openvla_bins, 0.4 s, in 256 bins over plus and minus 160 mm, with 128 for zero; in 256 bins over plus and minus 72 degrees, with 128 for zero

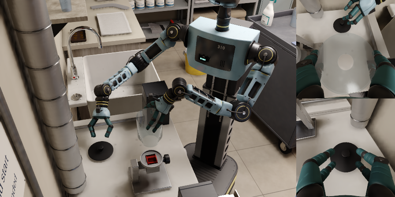R -235 178 1463, -3 99 -17, -100 -2 5, 49, tips 19 -33 131, 19 33 131, -19 33 131, -19 -33 131. L 10 97 1411, -58 67 47, -8 -62 78, 112, tips 19 69 129, 19 -69 129, -19 -65 131, -19 66 130. Base. Camera 1131, -1 -78 -62

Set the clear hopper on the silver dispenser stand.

128 128 128 128 128 128 112 128 128 128 128 128 128 128 128 128 128 128 128 134 116 116 128 126 129 245 128 128 128 128 128 128 128 128 128 128 128 128 128 128 128
